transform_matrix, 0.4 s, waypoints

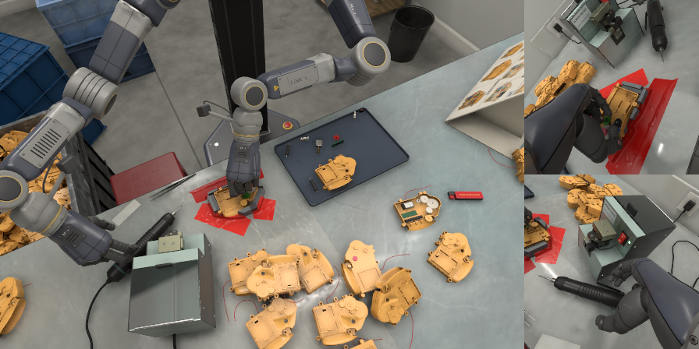R 562 -435 82, -23 20 -95, 85 51 -10, 60, tips 15 10 124, 23 84 125, 6 85 125, -10 40 66, -21 39 60. L 483 -151 31, 1 -3 -100, -91 42 -2, 7, tips 18 -31 106, 18 -63 108, 7 -43 74, -10 -40 66, -21 -39 59. Base. Camera 883 -178 738, -50 11 -86, 28 96 -4
right matrix: -0.464 0.854 -0.234 0.562 0.837 0.510 0.199 -0.435 0.290 -0.103 -0.952 0.082; gripper: 0.060; thumb: 0.015 0.010 0.124; index: 0.023 0.084 0.125; middle: 0.006 0.085 0.125; ring: -0.010 0.040 0.066; little: -0.021 0.039 0.060
left matrix: -0.425 -0.905 0.010 0.483 -0.905 0.424 -0.031 -0.151 0.023 -0.023 -0.999 0.031; gripper: 0.007; thumb: 0.018 -0.031 0.106; index: 0.018 -0.063 0.108; middle: 0.007 -0.043 0.074; ring: -0.010 -0.040 0.066; little: -0.021 -0.039 0.059
base: 0.000 0.000 0.000

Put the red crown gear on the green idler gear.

right matrix: -0.464 0.854 -0.234 0.562 0.837 0.510 0.199 -0.435 0.289 -0.104 -0.952 0.082; index: 0.024 0.085 0.125; little: -0.021 0.040 0.059
left matrix: -0.749 -0.662 0.000 0.448 -0.662 0.749 -0.021 -0.011 0.014 -0.015 -1.000 0.050; gripper: 0.009; thumb: 0.018 -0.030 0.106; index: 0.018 -0.064 0.107; middle: 0.007 -0.044 0.074
